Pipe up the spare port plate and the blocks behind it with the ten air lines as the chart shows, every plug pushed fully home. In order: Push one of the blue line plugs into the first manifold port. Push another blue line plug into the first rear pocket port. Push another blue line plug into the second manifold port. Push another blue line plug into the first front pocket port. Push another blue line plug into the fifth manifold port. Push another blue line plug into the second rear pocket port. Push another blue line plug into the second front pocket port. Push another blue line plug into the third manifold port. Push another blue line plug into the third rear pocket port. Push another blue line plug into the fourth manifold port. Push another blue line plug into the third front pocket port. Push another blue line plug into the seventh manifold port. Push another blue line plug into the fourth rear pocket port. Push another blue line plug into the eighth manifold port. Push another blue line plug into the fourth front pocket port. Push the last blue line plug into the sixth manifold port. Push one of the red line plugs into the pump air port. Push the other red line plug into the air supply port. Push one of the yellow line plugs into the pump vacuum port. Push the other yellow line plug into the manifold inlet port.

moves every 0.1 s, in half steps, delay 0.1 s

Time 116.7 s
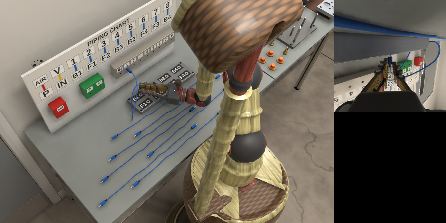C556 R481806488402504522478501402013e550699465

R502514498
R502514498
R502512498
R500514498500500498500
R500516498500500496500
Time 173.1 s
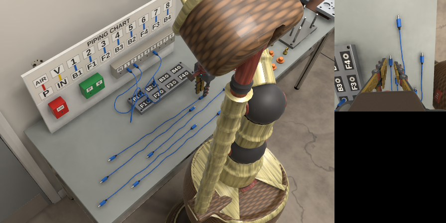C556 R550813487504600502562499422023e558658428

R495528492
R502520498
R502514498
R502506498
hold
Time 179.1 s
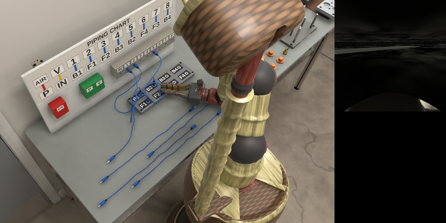C556 R506811493402503521479502402013e573706460

hold
R498504498500502496500
R498498498500502498500
R498496498
hold
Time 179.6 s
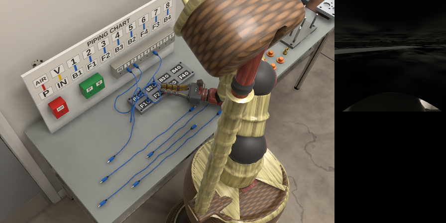C556 R506811493402504522478502402013e573706460

hold
R498496498500500500510
hold
hold
hold
hold
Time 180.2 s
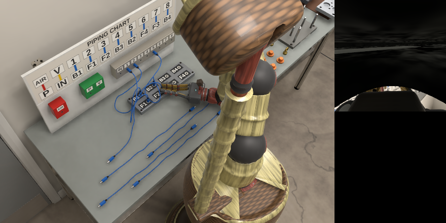C556 R506811493402504522478502402017e573705459

R500498496
R504496494
R512494495
R527486492
R545476488
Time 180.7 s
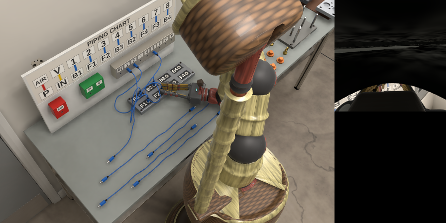C556 R508811492402504522478502402023e575704459

R559458485504494498500
R568436484510484495500
R564414483521468490500
R552398484529450484500
R535390485540436483500
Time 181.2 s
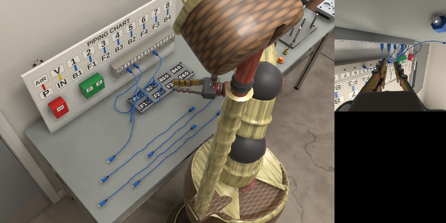C556 R522798489401507512489510401023e585693453

R522388482546428482500
R503404470550422484500
R480426454551420488500
R455456436553422494500
R434480420552422498500
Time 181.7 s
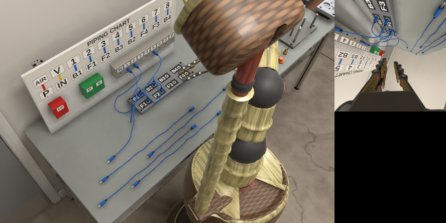C556 R526774482414529458551545426023e577672446

R421496411552420500500
R415502409552420504500
R413502410549420508500
R415502411549420510500
R415502411549420514500
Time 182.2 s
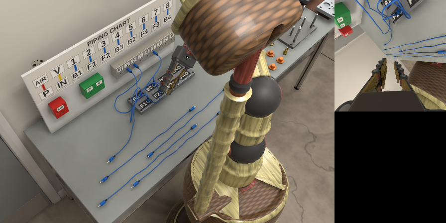C556 R503773458460559430576564511023e551660430

R417502411547420516500
R417502415547418518500
R417502417544418520500
R419502417540420521500
R422502419538422523500
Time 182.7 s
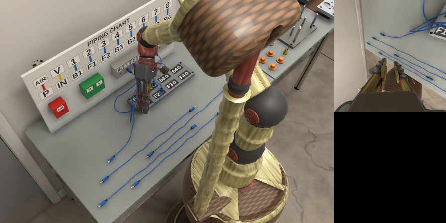C556 R482774438496583444537553576023e539654412

R422500423536422523500
R422500423534422523500
R422500423534424525500
R424502425532426525500
R431510432528432522500
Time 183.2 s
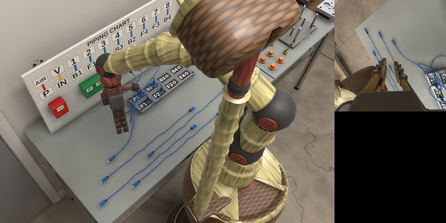C556 R459776415508598482458520589023e533650391

R444524445523444518500
R461544461515462513500
R478564478509478509500
R491576491
R500584496500498502500
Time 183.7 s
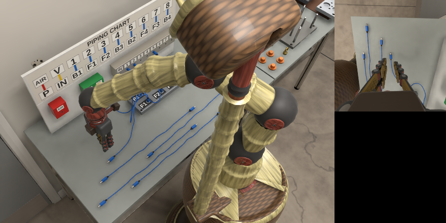C556 R447786404501600500426501568023e528654385

R502582498
R504576498
R504558498
R504538498
R504518500
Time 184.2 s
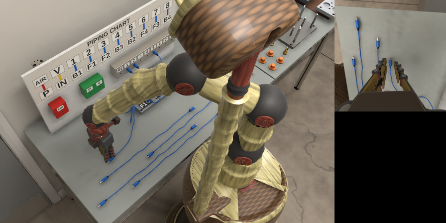C556 R446806404501600500425501567023e518662387

hold
hold
hold
hold
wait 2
R504496498
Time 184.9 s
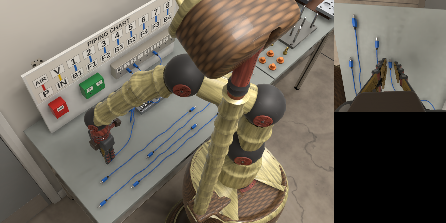C556 R446809404500600500426500567023e517664388

hold
hold
hold
R511506509
R521516518
R528526526500502502500
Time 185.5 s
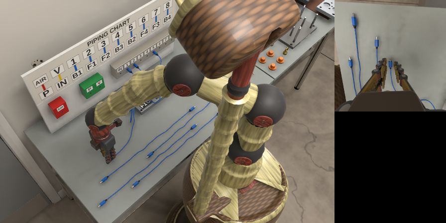C556 R448811405500600500426500567023e517664389

R528530528
R520530520
R509528509
R504522500
R502514498
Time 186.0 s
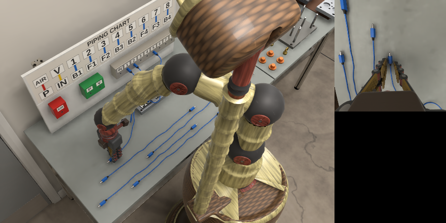C556 R452819410500600500426500568023e515668391

R502504498
hold
R502502500500500500478
hold
hold
